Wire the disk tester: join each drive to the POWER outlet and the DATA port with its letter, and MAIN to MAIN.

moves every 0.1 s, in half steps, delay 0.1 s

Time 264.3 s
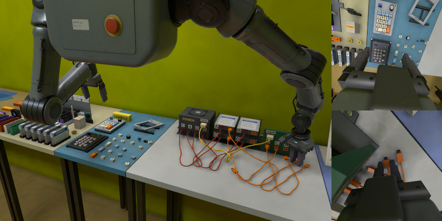C521 R637650474512599507547500412022e592536422 L411597529511597524591500460094e395573434

R502500499500500500478
hold
hold
hold
hold
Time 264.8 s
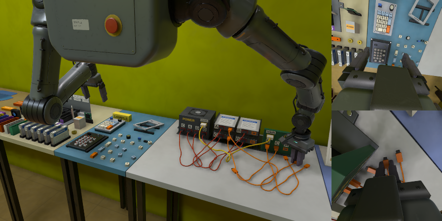C521 R638650474512599507547500412014e592536422 L411597529511597524591500460094e395573434

hold
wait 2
R501486502
R499470503
R497444502e526462469
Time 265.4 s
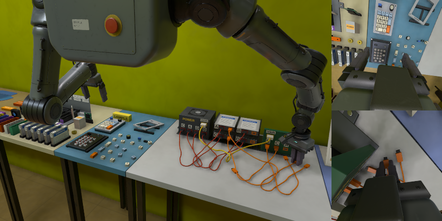C521 R638647474512599507547500412013e594535420 L411597529510597524591500460094e395573434

R492424502500496500500
R487416505500492500500
R478422510500490500500
R463446516498486501500
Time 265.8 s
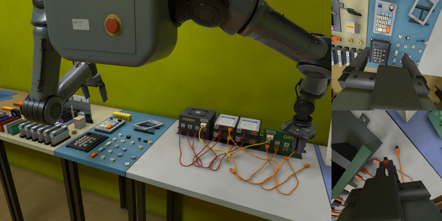C521 R635631475513599507551500414013e600524411 L411597529511597524591500460094e396573434

R451470523498480501500
R436488529501472502500
R425496534501466502500
R419500535500464500500
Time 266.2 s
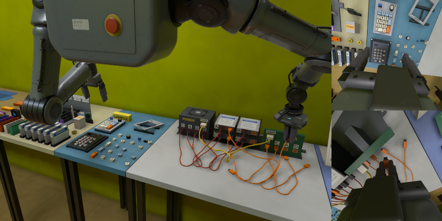C521 R625625480511599509563500422013e600523410 L411597529511597524591500460094e395573434

R418502538500464500500
R419502535498464501500
R420500534500466500500e496506525
R433502531500470500500
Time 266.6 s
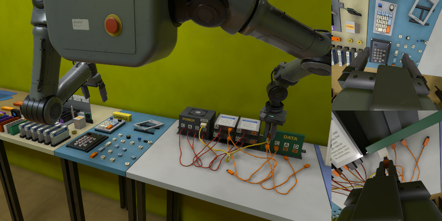C521 R607625488508599511582500443013e599525413 L411597529510597524591500460094e395573434

R448506525501476502500
R468522516501486502500
R483540510500492500500
R493554504
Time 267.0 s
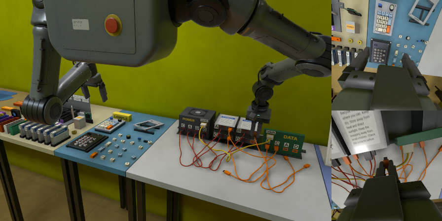C521 R595627493505599513591500459013e598527417 L411597529510597524591500460094e395573434

R499558503
R503548505
R506532510
R506516515
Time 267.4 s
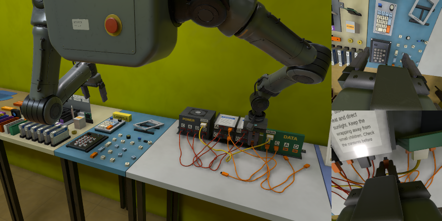C521 R595640495505599513592500460013e594534422 L411597529510597524591500460094e395573434

R506504515
hold
hold
R502500499
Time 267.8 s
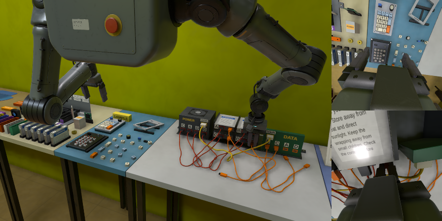C521 R596641497505599513592500460013e593535424 L411597529510597524591500460094e395573434

hold
hold
hold
hold
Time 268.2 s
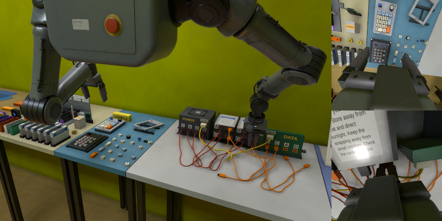C521 R596641497505599513592500460013e593535424 L411597529511597524591500460094e396573434

R501500502
R501500506
R504500511
R508498518502500499500
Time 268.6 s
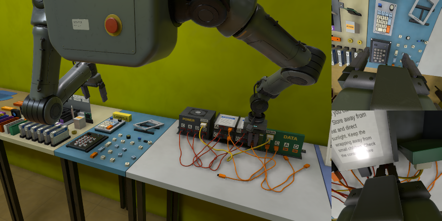C521 R596641498505599513592500460013e593535425 L411597529511597524591500460094e396573434

R508496523
R511492531505500497500
R518490543
R521486550510502497500
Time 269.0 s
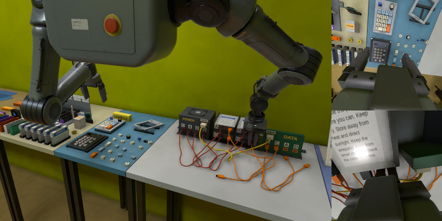C521 R597641500505599512592500461013e592535428 L411598528510597523591500459094e395573434

R523484553511502496500
hold
R521484545
R510492522510502497500
